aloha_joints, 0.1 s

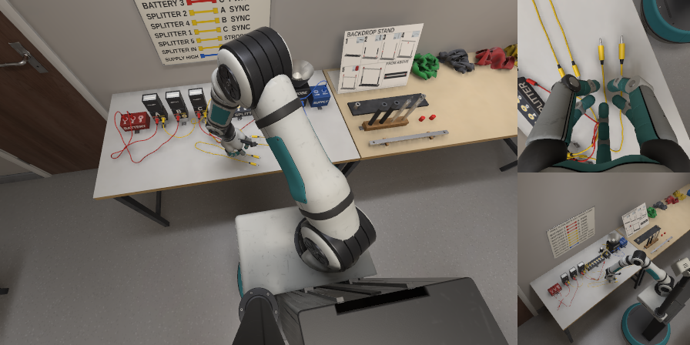R joints -28 45 108 -36 31 -34, 539 170 838, 15 -26 -95, -5 96 -27, 30, tips 0 -23 146, 22 -7 146, 13 18 146, -13 18 146, -22 -7 147. Torso joints 734. Base. Camera 4 178 1659, 44 -8 -90, -17 -99 0
[-0.490, 0.792, 1.877, -0.624, 0.545, -0.599, 0.19, 0.000, -0.023, 0.146, 0.022, -0.007, 0.146, 0.013, 0.018, 0.146, -0.013, 0.018, 0.146, -0.022, -0.007, 0.147, 0.734, 0.000, 0.000, 0.000]

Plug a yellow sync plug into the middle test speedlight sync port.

[-0.397, 0.782, 1.925, -0.371, 0.486, -0.665, 0.19, 0.000, -0.023, 0.146, 0.022, -0.007, 0.146, 0.013, 0.019, 0.146, -0.013, 0.019, 0.146, -0.022, -0.007, 0.146, 0.734, 0.000, 0.000, 0.000]
